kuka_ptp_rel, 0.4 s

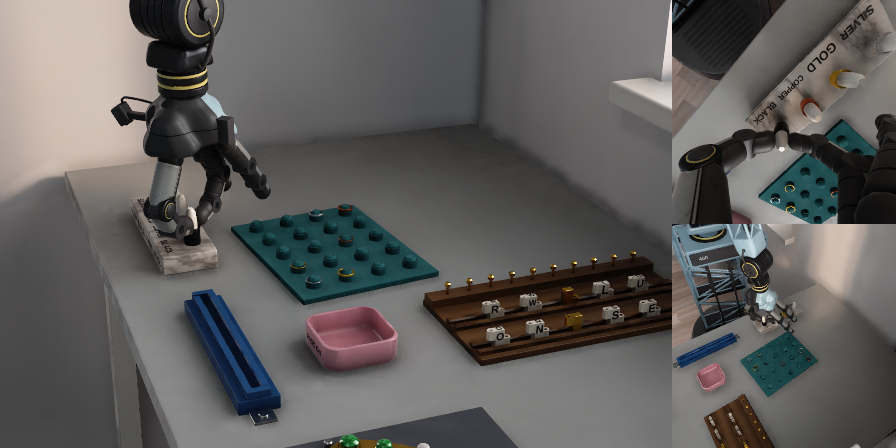R joints 3 29 15 139 -28 13 -12, 474 88 830, 3 3 -100, 63 78 4, 13, tips 0 -21 158, 30 118 162, 0 15 160, -30 118 162. Torso joints 484. Base. Camera 376 -1213 1390, 19 90 -40, 98 -21 0

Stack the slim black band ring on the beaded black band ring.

PTP_REL {A1 4.08, A2 -3.14, A3 4.58, A4 -0.21, A5 2.55, A6 3.92, A7 -2.44}
GRIP(14.6)
SET_thumb({thumb_x 0.0, thumb_y -2.1, thumb_z 0.2})
SET_middle({middle_x 0.0, middle_y 2.9, middle_z 0.8})
